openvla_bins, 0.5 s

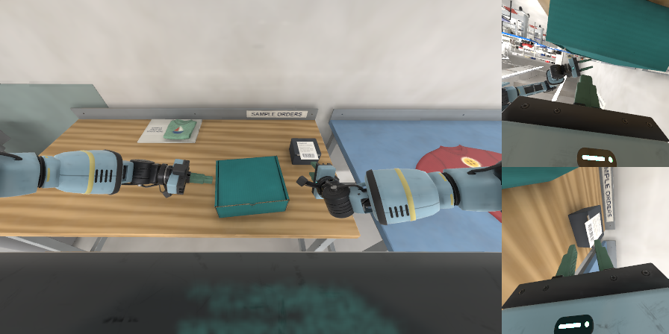R 238 9 658, 1 -39 92, 0 -92 -39, 33. L -144 44 594, 96 14 24, -5 -75 66, 0. Base. Head 0 50. Camera 625, 0 -64 -77

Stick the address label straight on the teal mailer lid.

138 113 163 164 128 128 66 128 128 128 128 128 128 0 128 128 128 128 128
